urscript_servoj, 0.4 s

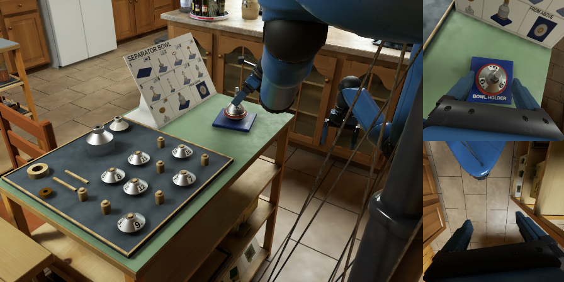R joints 17 -9 115 0 -107 31, 360 -302 878, -2 1 -100, 75 66 -1, 94. L joints -35 41 58 -32 -90 -106, 653 -41 991, 42 36 -83, 66 -76 0, 82. Torso joints 750. Base. Camera -429 647 1579, 75 -40 -53, -45 -89 2
servoj([0.3008, -0.1499, 2.0014, 0.0014, -1.8731, 0.5459]) # right
rq_move(0) # right
servoj([-0.6139, 0.7172, 1.0103, -0.5665, -1.5656, -1.8555]) # left
rq_move(34) # left
set_torso([0.750])
set_base([0.000, 0.000, 0.0000])

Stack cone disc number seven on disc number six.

servoj([0.2984, -0.1497, 2.0018, 0.0007, -1.8736, 0.5481]) # right
servoj([-0.6397, 0.5691, 1.4093, -0.6000, -1.8197, -1.9407]) # left
set_base([0.000, 0.000, 0.0002])
